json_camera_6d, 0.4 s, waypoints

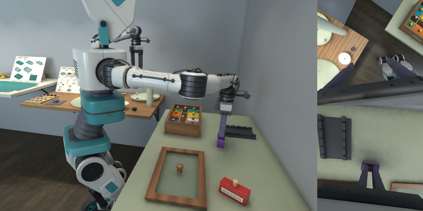R 302 135 932, -2 94 33, -28 31 -91, 15. L -155 -256 1380, -2 95 32, 46 29 -84, 128. Camera 480, 2 -95 -32
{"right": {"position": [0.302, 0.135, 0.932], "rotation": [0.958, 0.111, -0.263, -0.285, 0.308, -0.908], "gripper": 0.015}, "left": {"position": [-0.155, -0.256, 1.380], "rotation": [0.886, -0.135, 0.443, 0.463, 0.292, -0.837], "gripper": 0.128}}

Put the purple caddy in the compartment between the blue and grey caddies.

{"right": {"position": [0.295, 0.067, 0.915], "rotation": [0.958, 0.111, -0.263, -0.285, 0.309, -0.908], "gripper": 0.000}, "left": {"position": [-0.156, -0.256, 1.380], "rotation": [0.886, -0.135, 0.443, 0.463, 0.292, -0.837], "gripper": 0.128}}
